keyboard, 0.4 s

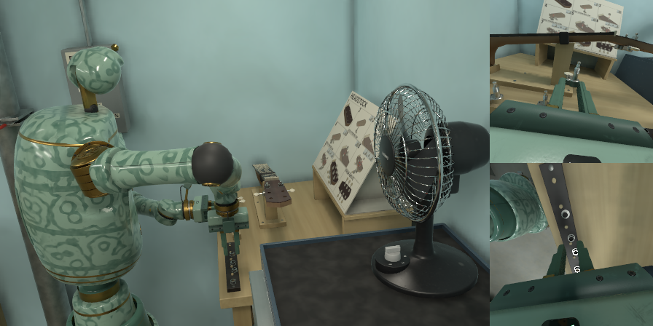R -98 673 1170, -1 100 0, 100 1 8, 22. L -106 644 1415, 100 -2 5, 5 0 -100, 23. Base. Camera 735, -3 33 94, 100 9 0

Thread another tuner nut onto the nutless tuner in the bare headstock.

R> f5 w1 e3 L> x23
